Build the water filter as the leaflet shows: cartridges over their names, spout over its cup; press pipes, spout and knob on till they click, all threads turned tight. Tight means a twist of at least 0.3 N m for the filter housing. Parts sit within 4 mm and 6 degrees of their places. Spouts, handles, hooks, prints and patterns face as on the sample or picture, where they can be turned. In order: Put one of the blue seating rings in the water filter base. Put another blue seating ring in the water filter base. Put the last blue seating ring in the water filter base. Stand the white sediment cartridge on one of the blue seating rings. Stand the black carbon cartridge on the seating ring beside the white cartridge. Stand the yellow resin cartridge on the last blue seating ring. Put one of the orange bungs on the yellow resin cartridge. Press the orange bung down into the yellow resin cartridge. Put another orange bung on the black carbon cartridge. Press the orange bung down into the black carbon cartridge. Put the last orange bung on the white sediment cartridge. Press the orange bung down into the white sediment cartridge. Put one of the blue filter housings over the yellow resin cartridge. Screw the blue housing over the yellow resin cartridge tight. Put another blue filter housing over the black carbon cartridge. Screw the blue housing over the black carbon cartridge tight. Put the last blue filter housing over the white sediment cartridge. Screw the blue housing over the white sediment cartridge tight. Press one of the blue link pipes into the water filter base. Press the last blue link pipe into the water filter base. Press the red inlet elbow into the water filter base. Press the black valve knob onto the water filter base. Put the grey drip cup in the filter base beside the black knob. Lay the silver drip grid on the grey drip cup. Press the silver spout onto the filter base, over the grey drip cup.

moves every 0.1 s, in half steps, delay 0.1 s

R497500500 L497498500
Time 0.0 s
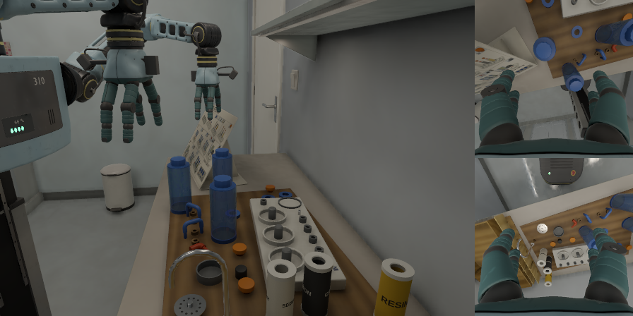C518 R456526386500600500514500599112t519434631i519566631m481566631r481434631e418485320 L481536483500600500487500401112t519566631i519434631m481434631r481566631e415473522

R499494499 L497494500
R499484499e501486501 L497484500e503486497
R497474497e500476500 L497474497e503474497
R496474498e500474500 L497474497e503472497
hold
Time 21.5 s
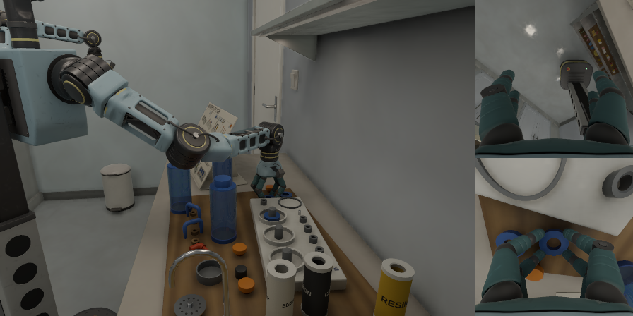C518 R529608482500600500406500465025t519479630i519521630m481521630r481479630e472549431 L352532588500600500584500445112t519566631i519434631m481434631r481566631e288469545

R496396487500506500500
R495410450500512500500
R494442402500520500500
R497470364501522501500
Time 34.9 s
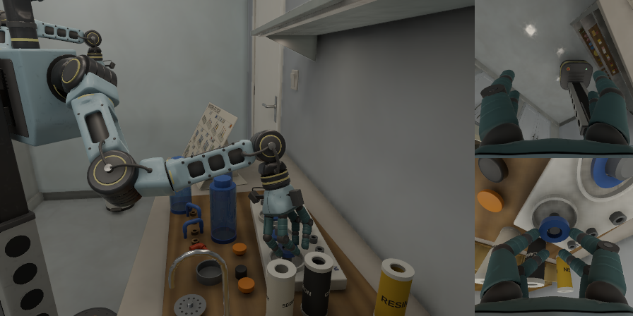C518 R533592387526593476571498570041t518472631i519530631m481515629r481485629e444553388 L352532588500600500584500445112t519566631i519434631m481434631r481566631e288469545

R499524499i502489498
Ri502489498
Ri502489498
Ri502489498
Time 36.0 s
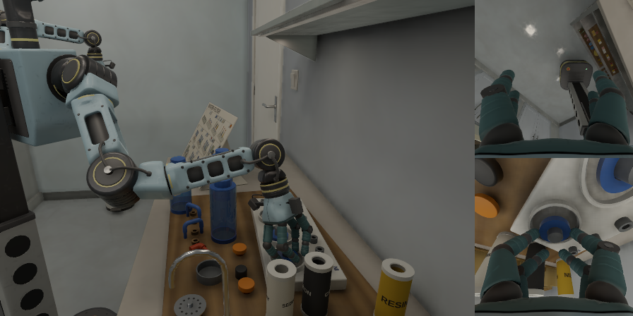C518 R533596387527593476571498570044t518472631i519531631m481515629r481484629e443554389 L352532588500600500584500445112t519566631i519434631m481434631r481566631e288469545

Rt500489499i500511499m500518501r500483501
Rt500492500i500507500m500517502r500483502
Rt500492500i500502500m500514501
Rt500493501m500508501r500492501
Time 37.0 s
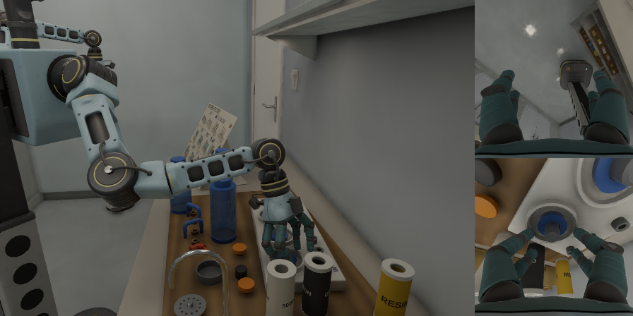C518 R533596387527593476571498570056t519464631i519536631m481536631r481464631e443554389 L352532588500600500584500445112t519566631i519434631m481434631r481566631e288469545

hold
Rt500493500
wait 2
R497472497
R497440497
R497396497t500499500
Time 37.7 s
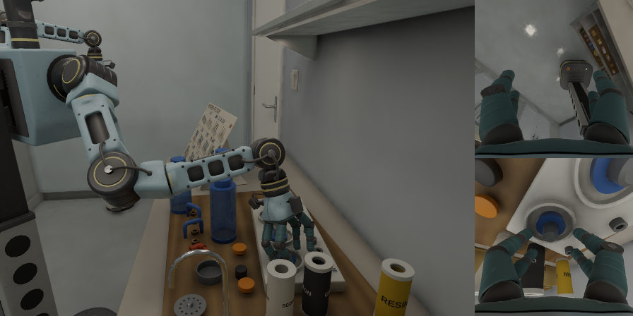C518 R533595387526593476571498570060t519460631i519536631m481536631r481464631e443554389 L352532588500600500584500445112t519566631i519434631m481434631r481566631e288469545

R497372500t500505500
R497374500t500506500
R499396501t500505500
R497434500
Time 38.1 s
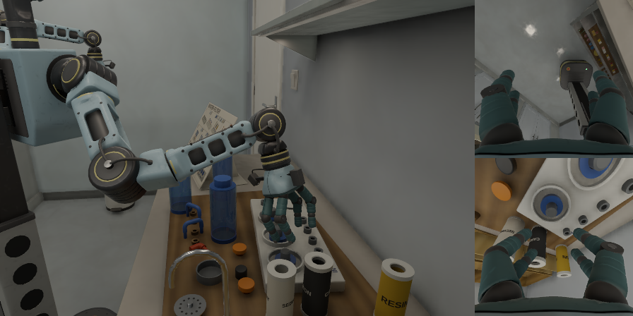C518 R533578387527593476571497570059t519461631i519536631m481536631r481464631e446550387 L352532588500600500584500445112t519566631i519434631m481434631r481566631e288469545

hold
hold
hold
hold
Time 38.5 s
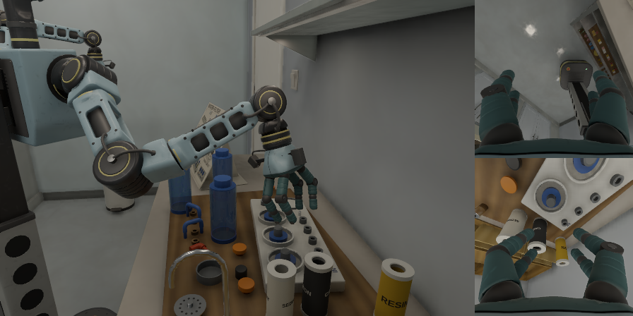C518 R533570387527593476571498570057t519463631i519536631m481536631r481464631e449548387 L352532588500600500584500445112t519566631i519434631m481434631r481566631e288469545

hold
B498498495
B492493482
B483487463
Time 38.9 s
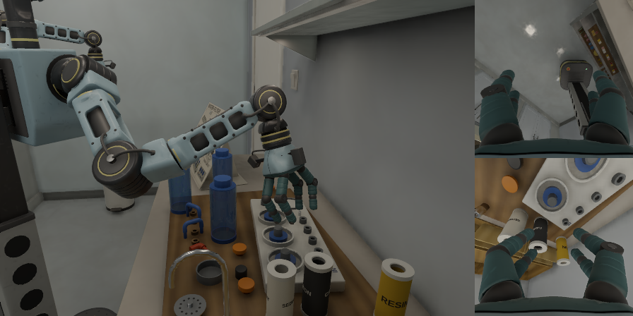C518 R532570385526593476572498569057t519464631i519536631m481536631r481464631e449548386 L353533588500600500583500444112t519566631i519434631m481434631r481566631e289469545

R500502492 B475481448
B471478439
B471478439
B475481446
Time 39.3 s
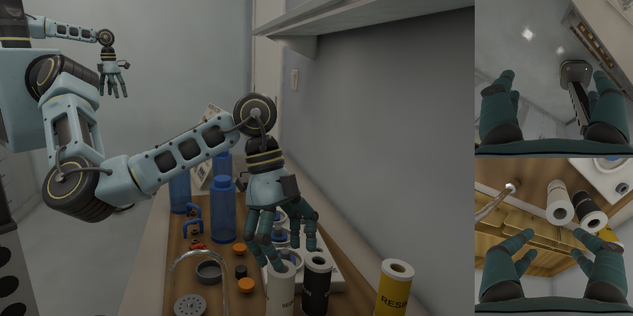C518 R521570346522593472582498558057t519464631i519536631m481536631r481464631e440548363 L374532573500600500574500433112t519566631i519434631m481434631r481566631e302469542

B483487461
B492494481
hold
hold
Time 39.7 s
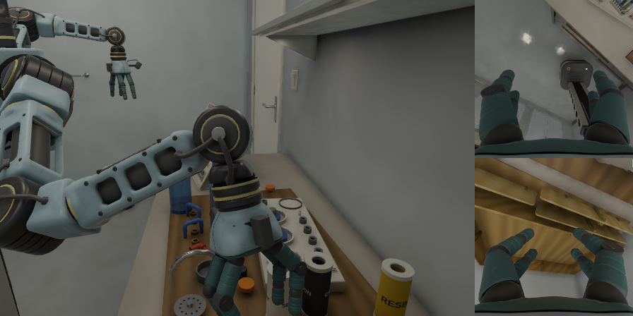C518 R510570323520594471587497550057t519464631i519536631m481536631r481464631e429548344 L386532562500600500567500426112t519566631i519434631m481434631r481566631e314469538

hold
hold
hold
hold
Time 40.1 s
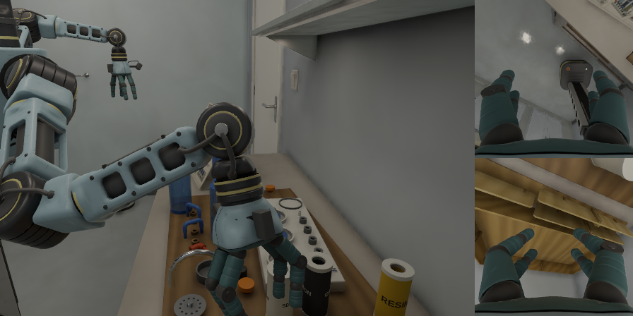C518 R511570324520593470587498550057t519464631i519536631m481536631r481464631e430548345 L386532564500600500567500426112t519566631i519434631m481434631r481566631e314469539

hold
hold
hold
hold
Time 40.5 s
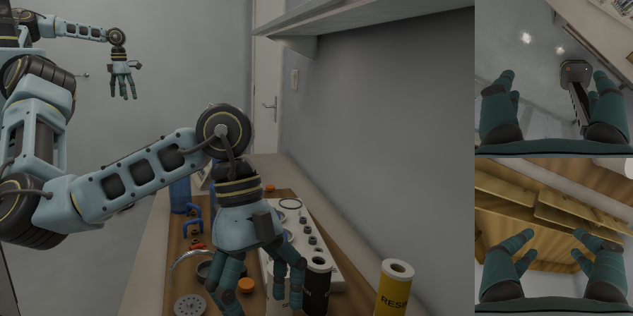C518 R511570324520593470587498550057t519464631i519536631m481536631r481464631e430548345 L386532564500600500567500426112t519566631i519434631m481434631r481566631e314469539

hold
R500484506501494501500
R504474519501482504500t500501500i500499500m500499500r500501500
R516484553504450513500t500504499i500493499m500493499r500507499
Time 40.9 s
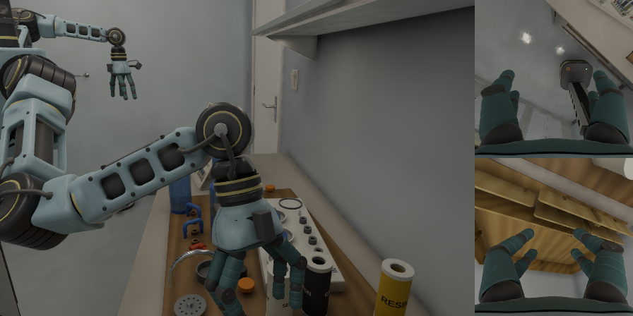C518 R511569325520594471586498551057t519464631i519536631m481536631r481464631e430548345 L386532564500600500567500426112t519566631i519434631m481434631r481566631e314469538

R526508587506418519500t500504500i500497500m500497500r500503500
R531520610508398520500t500504499i500494499m500494499r500506499
R534518619509390519500t500502500i500499500m500499500r500501500
R538504626509382513500t500504500i500494500m500494500r500506500
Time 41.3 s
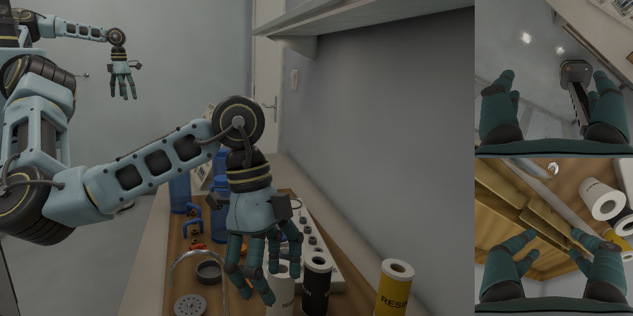C518 R516570338521596482558503582048t519468631i519532631m481531630r481469631e433546344 L386532564500600500567500426112t519566631i519434631m481434631r481566631e314469539

R538496626510382510500t500500501i500500501m500500501r500500501
R529508599508406506500t500500501
R516524561507440502500t500499500i500502500
R505526526
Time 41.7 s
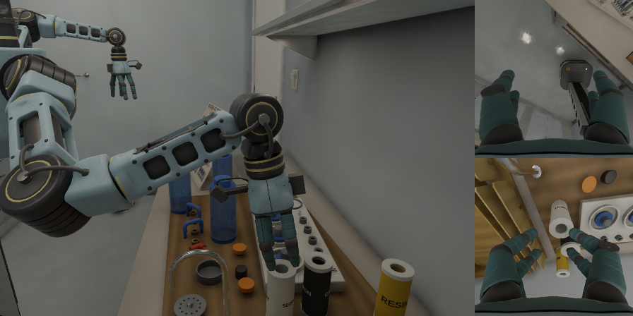C518 R521571356520598498503502600045t519469631i519530631m481530631r481470631e438542344 L386532564500600500567500426112t519566631i519434631m481434631r481566631e314469538

R500518508
R497506503501496499500
hold
hold
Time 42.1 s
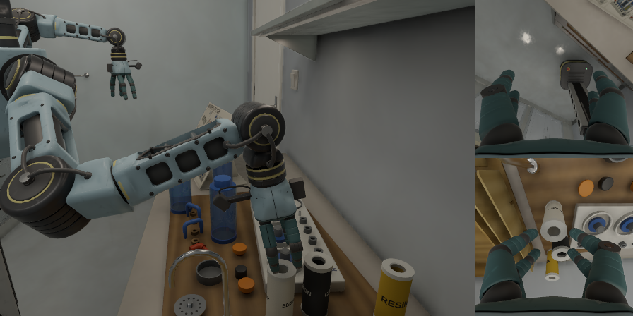C518 R522574358521598501495500600046t519469631i519531631m481531631r481470631e438542345 L386532564500600500567500426112t519566631i519434631m481434631r481566631e314469538

hold
hold
R499518499
R499538499
R499556499
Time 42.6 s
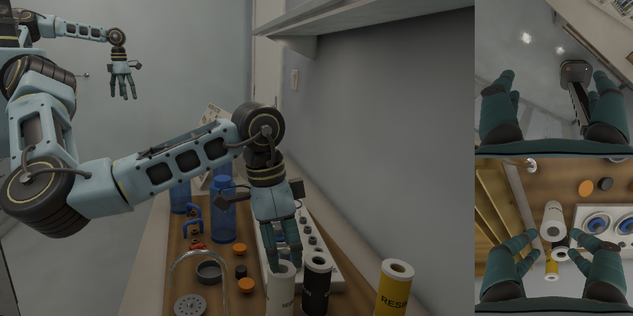C518 R522574358521598501495500600046t519469631i519531631m481531631r481470631e438543345 L386532564500600500567500426112t519566631i519434631m481434631r481566631e314469538

R499558499
R499552499
R496540498
R497524500
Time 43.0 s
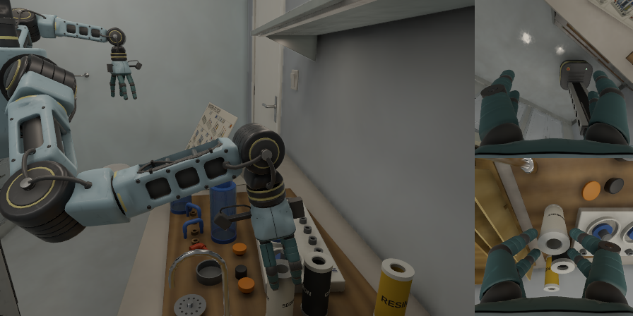C518 R522583358521598501495500600046t519469631i519531631m481531631r481470631e437545345 L386532564500600500567500426112t519566631i519434631m481434631r481566631e314469538

R497512500
hold
Rt500506500i500494500m500494500r500507500
Rt500512500i500488500m500488500r500512500
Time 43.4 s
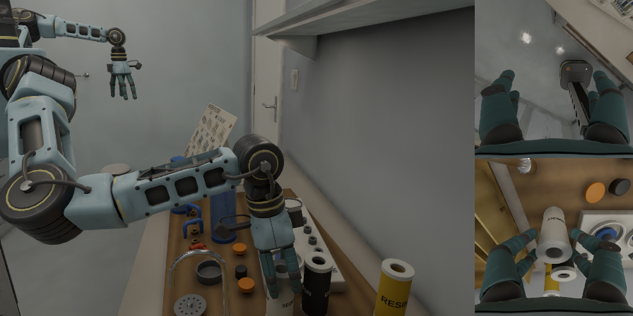C518 R522587358521598501495500600046t519469631i519531631m481531631r481470631e436546346 L386532564500600500567500426112t519566631i519434631m481434631r481566631e314469538

Rt500512500i500488500m500488500
Rt500502500i500496500m500495499r500505499
Rt500506498i500488496m500488496r500511496
Rt500510496i500482493m500482493r500517493
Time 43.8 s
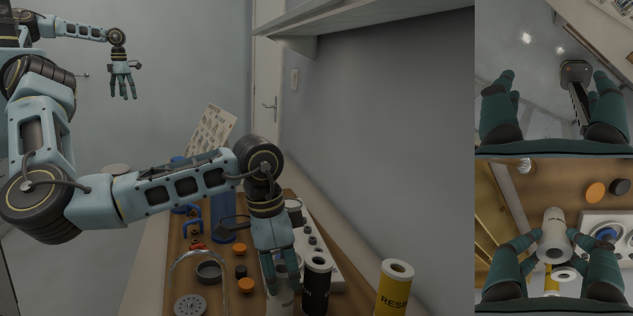C518 R522587358521598501495500600033t519476632i519525632m481524632r481477632e436546346 L386532564500600500567500426112t519566631i519434631m481434631r481566631e314469538

Ri500483494m500483494r500516494
Ri500485495m500485495
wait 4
R499496501
hold
hold
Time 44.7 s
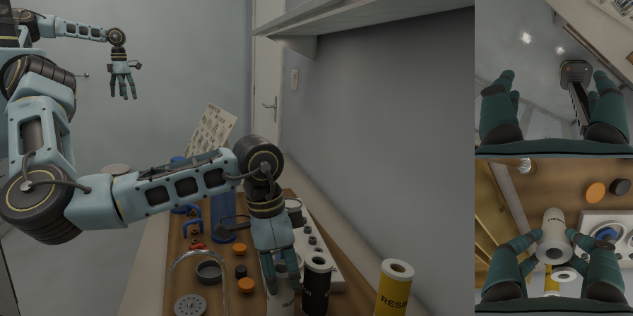C518 R522587358521598501495500600030t519477630i519523631m481522631r481478631e436546346 L386532564500600500567500426112t519566631i519434631m481434631r481566631e314469538

R497472506
R498446515
R502420547
R508410580e545462502
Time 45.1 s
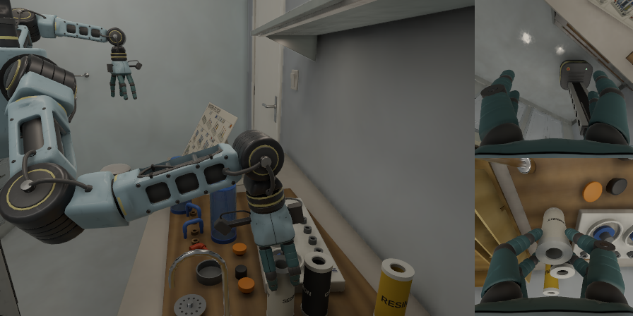C518 R522584359521598501495500600030t519477630i519523631m481522631r481478631e437545346 L386532564500600500567500426112t519566631i519434631m481434631r481566631e314469538

R516414603i500483494m500484494r500517494
R524424611t500511496i500481493m500482493r500519493
R529434623t499513496i500478492m500479492r500521492
R529446623t499514495i500478491m500479492r500522491
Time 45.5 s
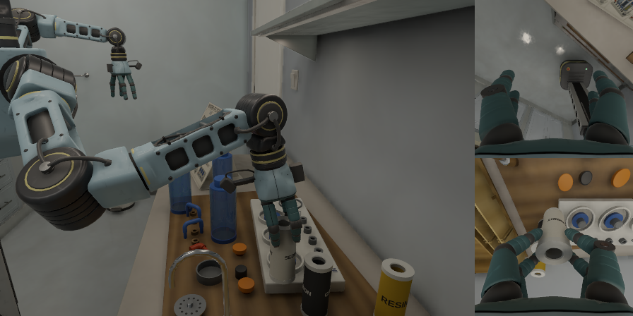C518 R525571373521598501495500600030t519477630i519523631m481522631r481478631e445539346 L386532564500600500567500426112t519566631i519434631m481434631r481566631e314469538

R521480593
R509512554
R501524521
hold
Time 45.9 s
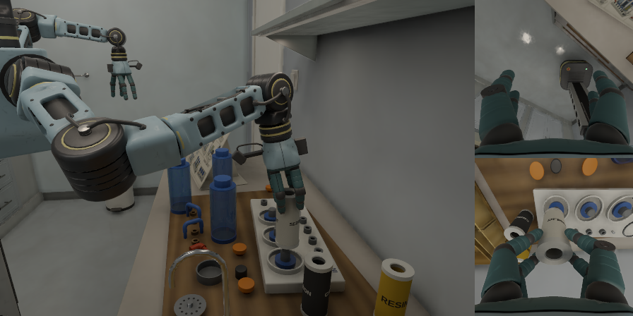C518 R529566389521598500495501600029t519477630i519523630m481522631r481478631e454530349 L386533564500600500567500426112t519566631i519434631m481434631r481566631e314469538

Rt500511497i500481494m500482494r500518494
Rt500508498i500485495m500486495r500515495
hold
hold
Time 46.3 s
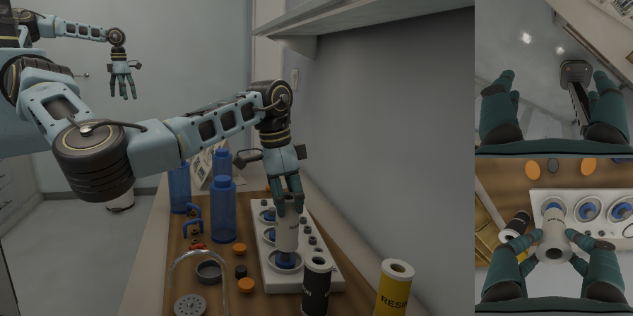C518 R529568390521598501495500600030t519477630i519523631m481522631r481478631e454530349 L386532564500600500567500426112t519566631i519434631m481434631r481566631e314469538

R499508499501500501500
R499518499501500504500
R499524499
R499526499
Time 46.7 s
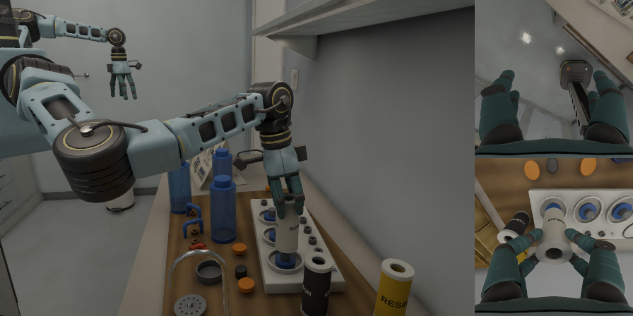C518 R529569390520598501495500600030t519477630i519523631m481522631r481478631e454530350 L386532564500600500567500426112t519566631i519434631m481434631r481566631e314469538

R497524500
R497524500
R496524498
R496522498
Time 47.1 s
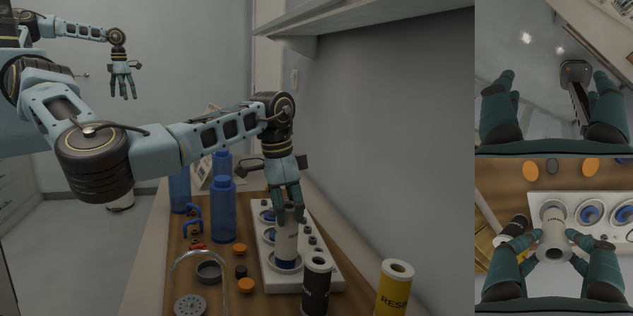C518 R529574390519598501495500600030t519477630i519523631m481522631r481478631e454531350 L386532564500600500567500426112t519566631i519434631m481434631r481566631e314469538

R497516500
hold
hold
hold
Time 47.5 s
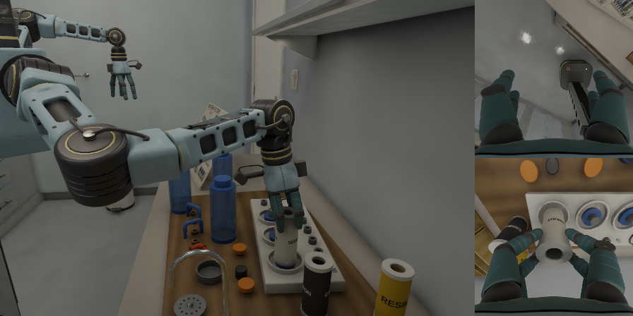C518 R529577390519598501495499600030t519477630i519523631m481522631r481478631e453532350 L386532564500600500567500426112t519566631i519434631m481434631r481566631e314469538

Rt500506499i500488497m500489497r500511497
Rt500502499i500496499m500496499r500504499
Rt500499500i500501500m500501500r500499500
Rt500497500i500503500m500503500r500497500
Rt500496500i500505500m500505500r500496500
Ri500504500
hold
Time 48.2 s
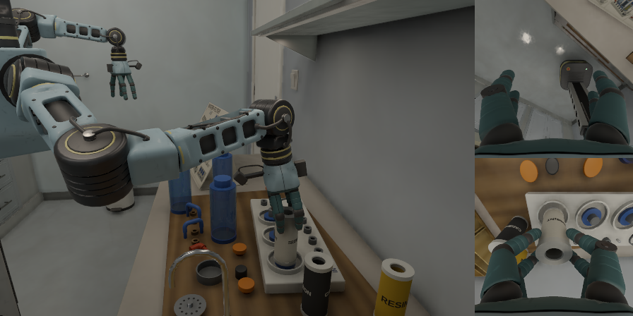C518 R529577390519598501495500600036t519474630i519526631m481525631r481475631e453532350 L386532564500600500567500426112t519566631i519434631m481434631r481566631e314469538

Rt500499500m500503500r500497500
Rt500499500i500501500r500497500
hold
Rt499499501
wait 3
R497468500
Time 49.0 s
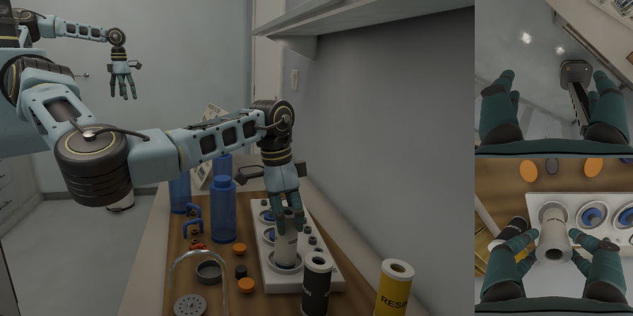C518 R529577390519598501495499600042t518471631i519529631m481529631r481471631e453532350 L386532564500600500567500426112t519566631i519434631m481434631r481566631e314469538

R496438498
R488420492
R482426478t500499500i500501500m500501500r500499500
R502456441
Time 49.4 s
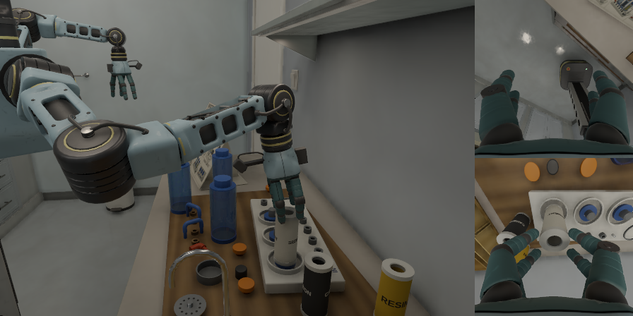C518 R529569389519598502495499600042t518471631i519529631m481529631r481471631e454531350 L386532564500600500567500426112t519566631i519434631m481434631r481566631e314469538

R532490399499500499500i500502500
R562514369t500499500m500501500r500499500
R572526363499500496500
R556540396
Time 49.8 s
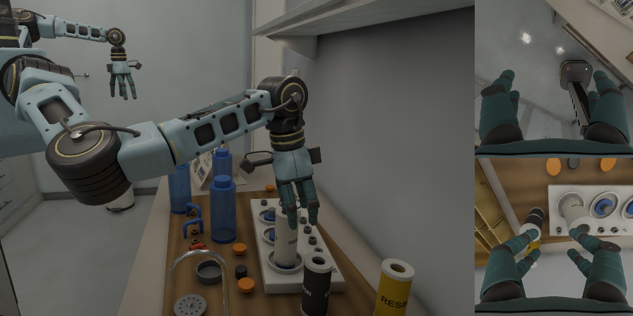C518 R534566375519598502495499600045t518470631i519531631m481530631r481470631e453531349 L386532564500600500567500426112t519566631i519434631m481434631r481566631e314469538

R532550438e501492499
R511542474e501498499
R502524490
hold
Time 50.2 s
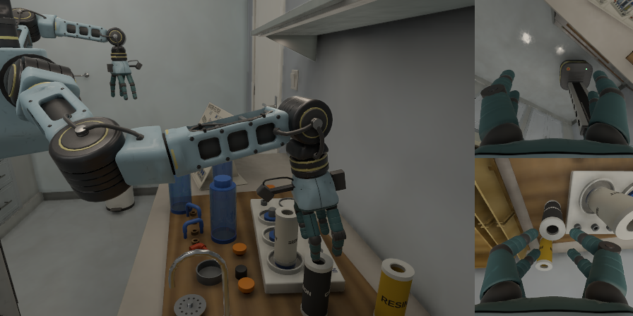C518 R539573364520598502495499600045t518469631i519531631m481530631r481470631e454530349 L386532564500600500567500426112t519566631i519434631m481434631r481566631e314469538

hold
hold
hold
R496518498500502500500
R494538500
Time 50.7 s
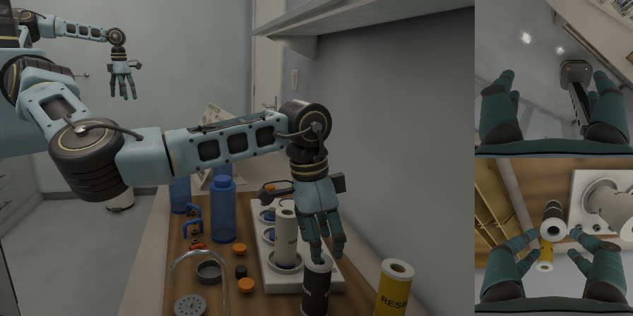C518 R540574364521598501495500600045t518469631i519531631m481530631r481470631e453530349 L386532564500600500567500426112t519566631i519434631m481434631r481566631e314469538

R494554500
R496558498
R496552498
R497542500
